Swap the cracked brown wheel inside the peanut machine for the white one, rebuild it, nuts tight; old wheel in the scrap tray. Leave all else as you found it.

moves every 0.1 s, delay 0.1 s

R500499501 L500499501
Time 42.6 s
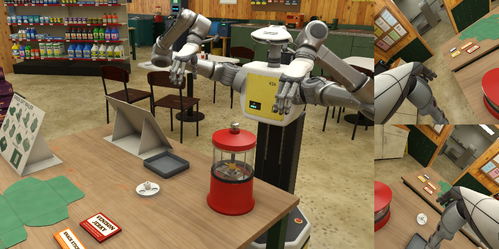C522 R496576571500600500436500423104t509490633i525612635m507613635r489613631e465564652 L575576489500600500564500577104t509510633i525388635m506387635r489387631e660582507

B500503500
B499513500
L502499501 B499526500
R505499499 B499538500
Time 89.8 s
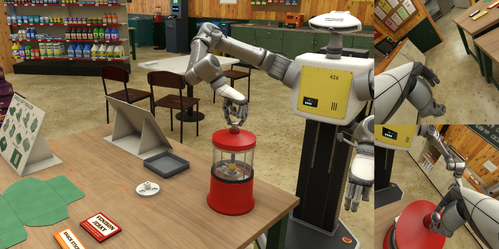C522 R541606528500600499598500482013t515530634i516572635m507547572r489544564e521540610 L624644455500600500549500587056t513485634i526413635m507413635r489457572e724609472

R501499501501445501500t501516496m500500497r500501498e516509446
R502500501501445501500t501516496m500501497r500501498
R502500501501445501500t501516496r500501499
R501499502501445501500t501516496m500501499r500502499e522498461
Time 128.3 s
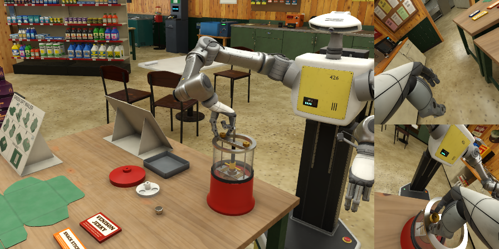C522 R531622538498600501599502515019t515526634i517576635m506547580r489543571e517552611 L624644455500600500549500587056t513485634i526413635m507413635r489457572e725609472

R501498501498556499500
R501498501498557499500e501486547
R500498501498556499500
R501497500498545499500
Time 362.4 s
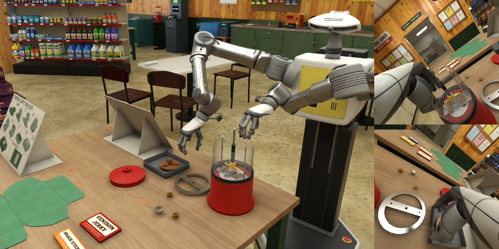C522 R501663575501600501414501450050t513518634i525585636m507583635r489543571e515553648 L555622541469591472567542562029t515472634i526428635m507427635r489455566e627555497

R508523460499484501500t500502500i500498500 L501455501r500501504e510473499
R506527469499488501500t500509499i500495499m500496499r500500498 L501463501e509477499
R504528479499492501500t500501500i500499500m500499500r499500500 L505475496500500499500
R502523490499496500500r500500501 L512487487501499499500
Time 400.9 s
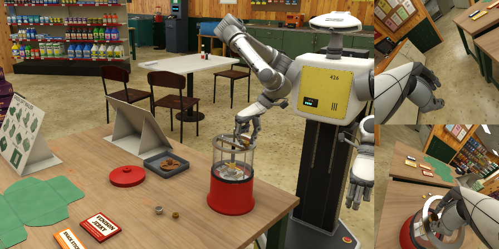C522 R551621517501600499401501513009t516533634i518568635m507548569r489545561e542529581 L624644455500600500550500587030t515473634i525427635m507426635r489456571e721564468

R500499501501557501500t501516495r500502499
R500499501501557501500t501516495
R500500501500557500500t501516495i502485495
R500500502500557500500t501516495e500526485
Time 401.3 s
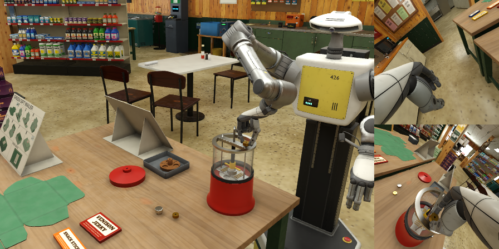C522 R551621517499600500440500580010t516533634i516569635m507548568r489547560e547536571 L624644455500600500550500587030t515473634i525427635m507426635r489456571e721564468

R500500502500557500500t501515495
R500499502500557500500t501516495
R499500502500557499500t501516495
R499500502499556499500t501516495
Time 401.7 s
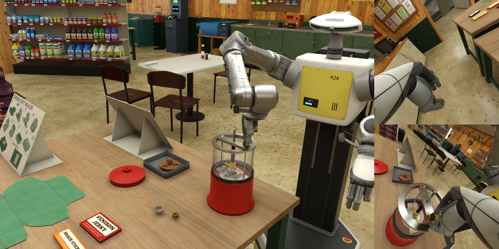C522 R551621516499600501517500599010t516533634i516568635m507548568r489547560e543545570 L624644455500600500550500587030t515473634i525427635m507426635r489456571e722564468

R500499502499556500500t501516495e478514517
R500499503499557500500t501516495
R500500503499558499500t501516495
R500499503499557498500t501517495
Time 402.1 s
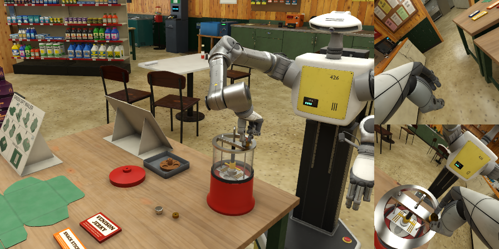C522 R551621516498600501582501557010t515532634i517568634m507548568r489547560e533548580 L624644455500600500550500587030t515473634i525427635m507426635r489456571e722564468

R500499503499557498500t501518495i502487496
R500499502499557499500t501518495
R501499502499557499500t501518495
R501499502499558499500t501517495
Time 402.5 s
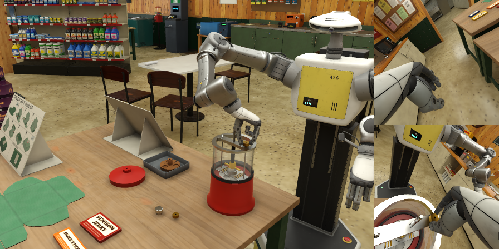C522 R551621516499600501598501481010t515532634i517568634m507548568r489547560e523545598 L624644455500600500550500587030t515473634i525427635m507426635r489456571e722564468

R501499503498557499500t501518495e494478542
R501499503498541499500t501518495
R501499502498520499500t500518495
R501499501t500517495
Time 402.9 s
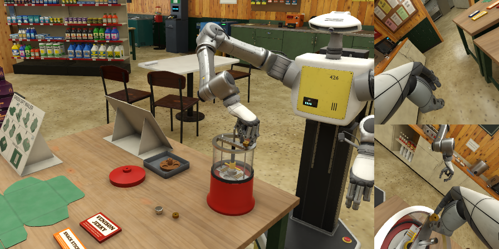C522 R551621517500600500572500431010t516532634i517568634m507548568r489547560e522538610 L624644455500600500550500587030t515473634i525427635m507426635r489456571e722564468

Rt500517495
Rt500515495i502488496
R501499502500498500500t500507499i501494499
R501499502500496500500t500499500i500501500
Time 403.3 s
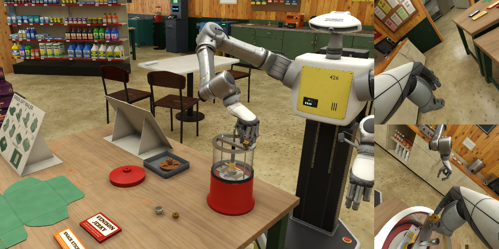C522 R551621517500600500572500431010t516532634i517568635m507548568r489547560e522538611 L624644455500600500550500587030t515473634i525427635m507426635r489456571e722564468

R501499501500481500500
R501500501500462500500t500499500
R500500501500448500500i500500499
R500500500501444500500t500499500i500502500
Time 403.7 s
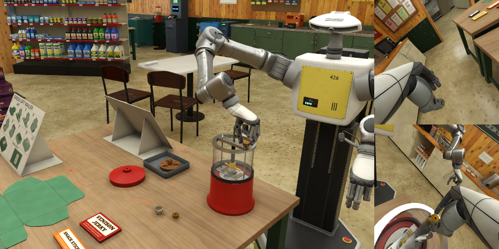C522 R551621517500600499595500470013t515530634i516570635m507549568r489547560e522545602 L624644455500600500550500587030t515473634i525427635m507426635r489456571e722564468

R501500500501444500500t500497499i500504500
R501499501501444500500e524513446
R501499502501443501500t500497500m500499503r500499503
R501499501501443501500i500501501m500499506r500499505
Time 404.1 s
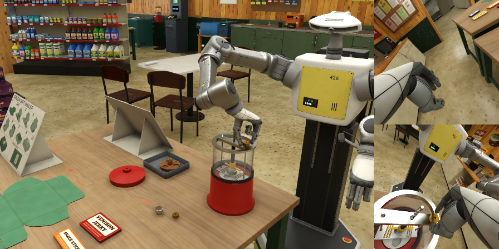C522 R551621517501600499588500547018t515527634i516574635m507548569r489547561e530550584 L624644455500600500550500587030t515473634i525427635m507426635r489456571e722564468

R501499501501443501500m499500506r500499506
R500499501501444502500m499500507r500499506
R500498501501444502500i500501500m499499506r500499505e528488474
R500498501501444502500m500499504r500498504
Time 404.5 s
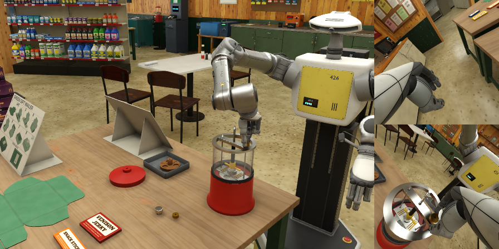C522 R551621517501600499537500593019t515526634i517575636m507547576r489545568e537549574 L624644455500600500550500587030t515473634i525427635m507426635r489456571e722564468

R500498501501444502500m500500502r500498503
R500499502500443501500m500500502
R500499502500443501500e510477503
R499498501500443501500
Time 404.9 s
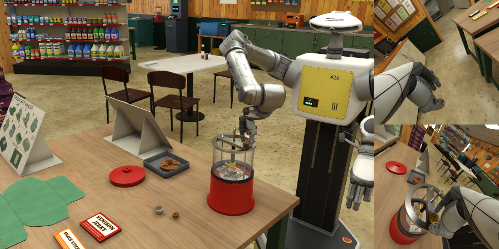C522 R551622517501600500450500587019t515526634i517576635m507546580r489543571e545539570 L624644455500600500550500587030t515473634i525427635m507426635r489456571e722564468

R500498501500444501500
R500498501500444501500m500501500
R500499501500443501500e491480525
R500498501499444500500
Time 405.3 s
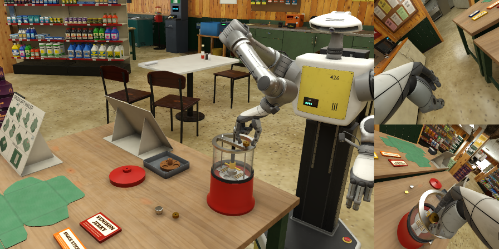C522 R551621516500600500403500525019t515526634i517576635m507547580r489543571e543530578 L624644455500600500550500587030t515473634i525427635m507426635r489456571e722564468

R500498501499444500500
R500499502499444500500
R500499502500443500500e473500545
R500499502500444499500
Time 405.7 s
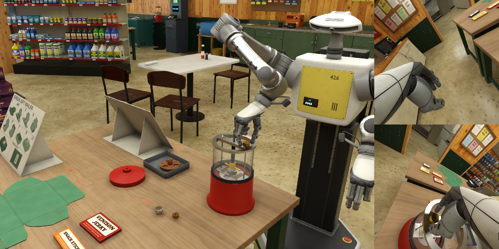C522 R551621516500600501414500448019t515526634i517576635m507547580r489543571e534527595 L624644455500600500550500587030t515473634i525427635m507426635r489456571e722564468

R500499502499445499500
R500499502499447499500e475517543
R500499502498459499500
R499498501498479499500
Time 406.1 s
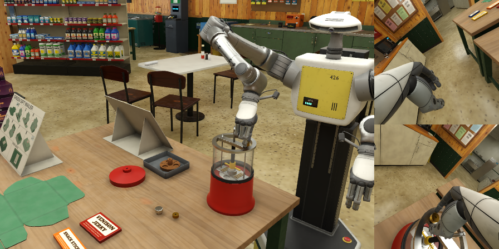C522 R551621517499600501469501405019t515526634i517576635m507547580r489543571e525532611 L624644455500600500550500587030t515473634i525427635m507426635r489456571e722564468

hold
R501499500499499499500
hold
hold
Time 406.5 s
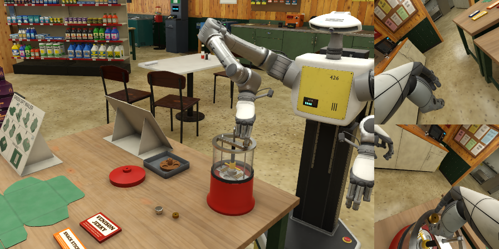C522 R551621516500600500474500403019t515526634i517576635m507547580r489543571e524533613 L624644455500600500550500587030t515473634i525427635m507426635r489456571e722564468

Rt501503500i500497500
Rt501505500i500495500
hold
Rt501504500i500495500
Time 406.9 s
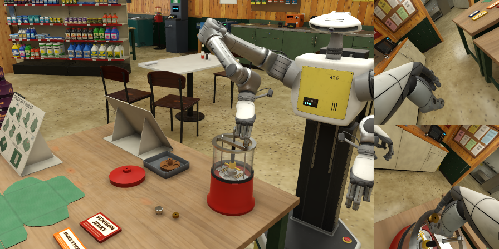C522 R551621516500600500474500403013t515530634i517572636m507547580r489543571e524533613 L624644455500600500550500587030t515473634i525427635m507426635r489456571e722564468

Rt501504500i500495500
Rt500501499i500498499
Rt501507498i501493498m500500498r500501498
Rt501514496i502487496m500500496r500500497
Rt501516495i502485495r500500497
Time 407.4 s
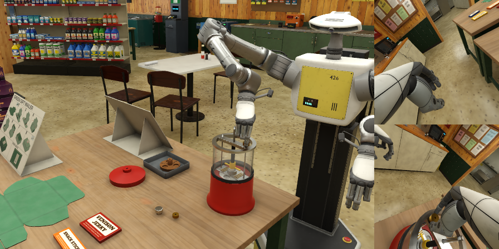C522 R551621516500600500474500403010t515532634i517568635m507547578r489544570e524533613 L624644455500600500550500587030t515473634i525427635m507426635r489456571e722564468

Rt501517495i502485495m500500497r500500497
R501500502500512500500t501516495m500500497r500500497
R501500502500533500500t501516495m500500497r500500497e511493475
R501499501500550500500t501515496m500500497r500500497
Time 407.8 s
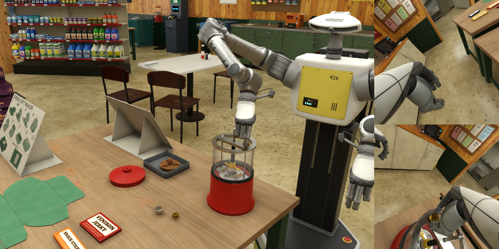C522 R551621517501600500455500410009t516533633i517569635m507548574r489544566e526532609 L624644455500600500550500587030t515473634i525427635m507426635r489456571e722564468

R501499500500556501500t501515496i502484495m500500497r500501497
R500499501501557501500t501515496m500500497r500501497e529492447
R500499501501557501500t501515495m500500497r500501497
R501499501501557501500t501516495m500500497r500501498
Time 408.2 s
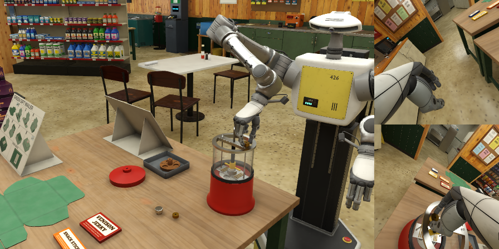C522 R551621516501600499405501469009t516532634i517568635m507548571r489545562e535529591 L624644455500600500550500587030t515473634i525427635m507426635r489456571e721564468

R501499502501557501500t501516495m500501497
R500499502501557501500t501516495r500502499e521515461
R500499502501557501500t501515496
R501499502501557501500t501516495
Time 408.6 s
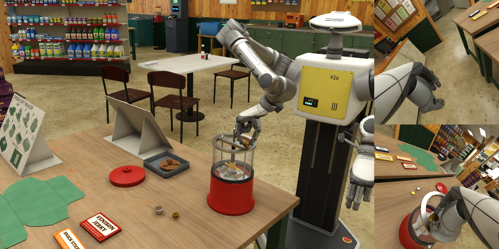C522 R551621516500600500412500547009t516533634i517568635m507549568r489547560e543534576 L624644455500600500550500587030t515473634i525427635m507426635r489456571e721564468

R501499502500557500500t501515495e507524478
R501500502500556500500t501515496e505521483
R501499502500556500500t500515496
R501499502500556500500t500515496
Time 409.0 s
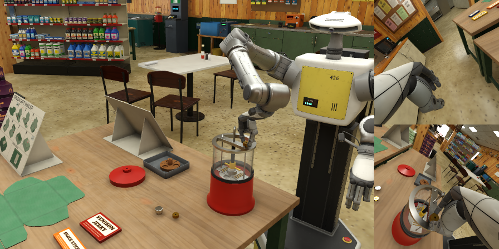C522 R551621517499600500474499596009t516533634i517568635m507549568r489547560e545542569 L624644455500600500550500587030t515473634i525427635m507426635r489456571e722564468

R501500502499556499500t500515495
R501499502499556499500t500515495e483519509
R501499502499556499500t500516495
R501499502500555500500t500516495
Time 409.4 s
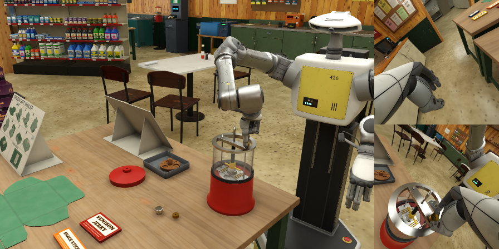C522 R551621517499600500551500586010t516532634i517568635m507549568r489547560e538549573 L624644455500600500550500587030t515473634i525427635m507426635r489456571e722564468

R501499502500556500500t501516495
R501499502499556499500t501516495
R501499502498556499500t501517495i502486495e474495543
R501499502498556499500t501516495
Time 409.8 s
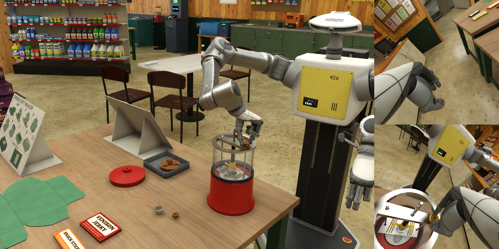C522 R551621517499600501597500523010t516532634i517567635m507548568r489547560e527549588 L624644455500600500550500587030t515473634i525427635m507426635r489456571e722564468

R501499501499556499500t501517495
R501499501499556499500t501517495
R501499501499557500500t501517495i502487496e493479543
R501499502498545500500t501517495
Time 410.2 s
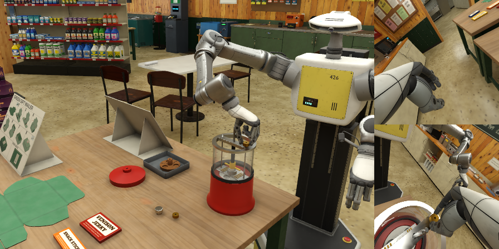C522 R551621516500600502584501446010t515532634i517567634m507548568r489547560e522542607 L624644455500600500550500587030t515473634i525427635m507426635r489456571e722564468

R501498502498523500500t501517495
Rt501517495
Rt501517495
Rt501517495
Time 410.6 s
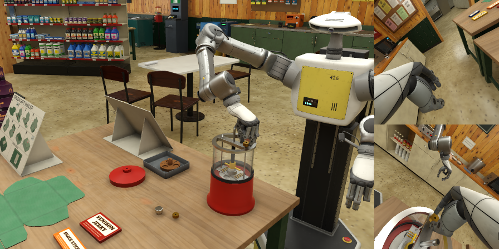C522 R551621516501600501572500430010t516532634i517567635m507548568r489547560e522539611 L624644455500600500550500587030t515473634i525427635m507426635r489456571e722564468

R501499502t500509498i501493498
R501499502500497500500t500499500i500499500
R501499501500484500500i500501500
R501500501500464500500t500499500
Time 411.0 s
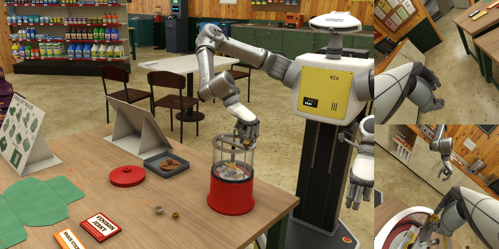C522 R551621517501600500577500437012t515530634i517569635m507548568r489547560e521541610 L624644455500600500550500587030t515473634i525427635m507426635r489456571e722564468

R500500501500450500500
R500500501500445500500t500499500i500501500e511520452
R501500501501444501500t500497500i500503500
R501499501501443501500i500503500
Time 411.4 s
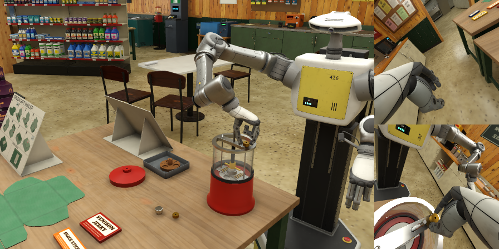C522 R551621517501600499600499505015t515529634i517570635m507549568r489547560e524548594 L624644455500600500550500587030t515473634i525427635m507426635r489456571e722564468

R501499501501443501500m500500501r500499501
R501499501501443501500i500502500m500499506r500498505
R501499501501443501500i500502500r500499506e531501457
R500499501501444501500m500500506r500499506
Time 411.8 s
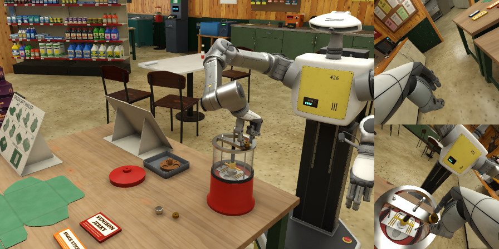C522 R551621517501600499566500575018t515527634i517574635m507547572r489545565e534551577 L624644455500600500550500587030t515473634i525427635m507426635r489456571e722564468

R500499502501444502500i499501500m500500506r500499506
R500498502501443502500m500500506
R500498502501443502500m500499504r500499503e522481486
R499498501500444502500m500500502
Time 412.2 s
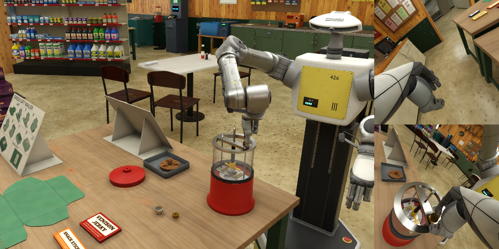C522 R551621517501600500492500600018t515527634i516575635m507547579r489544570e542545570 L624644455500600500550500587030t515473634i525427635m507426635r489456571e722564468

R499499501500443502500
R500499501500443501500
R500498501500444501500e502477512
R499498501500444501500
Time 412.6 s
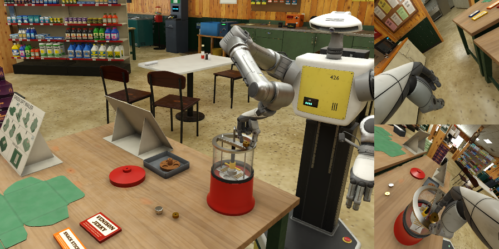C522 R551622517501600500423501564018t515527634i516575635m507547579r489544571e544536573 L624644455500600500550500587030t515473634i525427635m507426635r489456571e722564468

R500498501500443501500
R500498501499443501500
R500499502499444500500e482488535
R500499502499444500500
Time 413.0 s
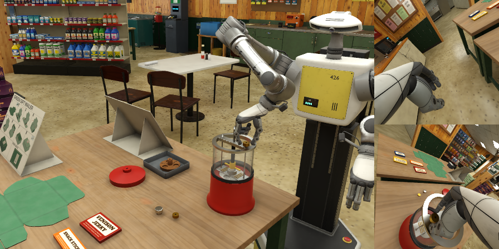C522 R551622516500600500401500489018t515527634i516575635m507547579r489544571e539529585 L624644455500600500550500587030t515473634i525427635m507426635r489456571e722564468

R500498502500444500500m500500501
R500498501499444500500
R500499502499444499500e472511547
R500500502499445499500
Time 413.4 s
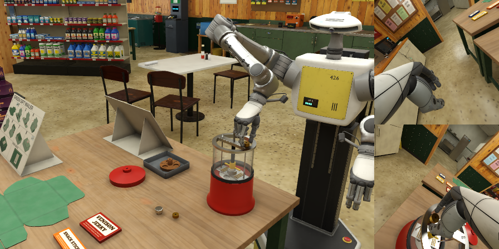C522 R551622516500600501438501422018t515527634i516575635m507547580r489544571e529530603 L624644455500600500550500587030t515473634i525427635m507426635r489456571e722564468

R500499502499456499500
R499499501498476499500
hold
R501499501499499499500
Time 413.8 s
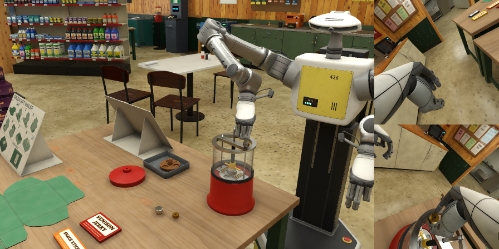C522 R551622516500600500474500403018t515527634i516575635m507547580r489544571e523534613 L624644455500600500550500587030t515473634i525427635m507426635r489456571e722564468

hold
hold
R500499501t500502500i500498500
Rt501504500i500496500
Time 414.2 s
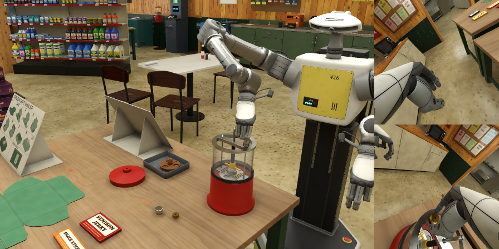C522 R551621517500600500474500403018t515527634i516575635m507547580r489544571e523534613 L624644455500600500550500587030t515473634i525427635m507426635r489456571e722564468

hold
Rt500504500i500496500
Rt500503500i500496500
Rt500503500i500496500
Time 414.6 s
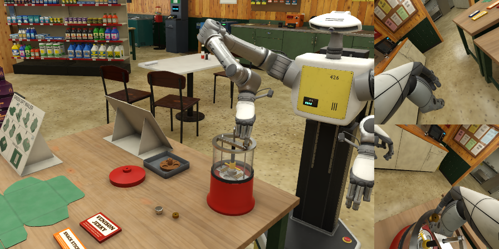C522 R551621516500600500474500403012t515531634i516571635m507547580r489544571e523534613 L624644455500600500550500587030t515473634i525427635m507426635r489456571e722564468

Rt500501500i500498500
Rt500508498i501492498m500500498r500500499
Rt501514496i502486496m500500496r500500497
Rt501516495i502485495
R501499502500510500500t502517495i503484495m500500497r500500497
R500499501500531500500t501517495m500500497r500500497e510493478
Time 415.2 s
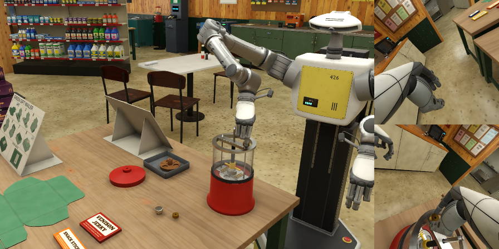C522 R551621517501600500469500405009t516533634i516568635m507547576r489544568e524534612 L624644455500600500550500587030t515473634i525427635m507426635r489456571e722564468

R501499501500548500500t501516496m500500497r500500497
R501499501500556501500t501516496i502484495m500500497r500500497
R501499500500557501500t501516495m500500497r500501497e529492447
R500499501501557501500t501516495m500500497r500501497
